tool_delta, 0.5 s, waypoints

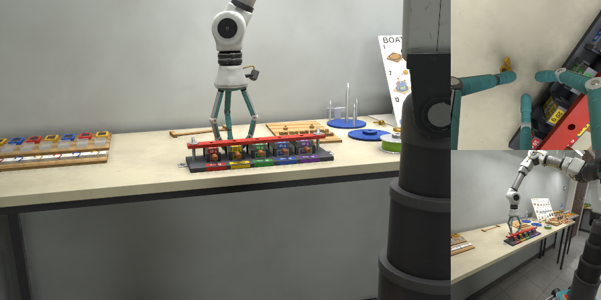R 9 319 1187, 0 100 0, 18 0 -98, 30, tips 0 -22 200, 18 10 199, -19 11 199. Base. Camera 342, -1 27 96, 100 3 0

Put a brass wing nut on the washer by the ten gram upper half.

R512469475500500500499t500500500i500500500m500500500 B500500500
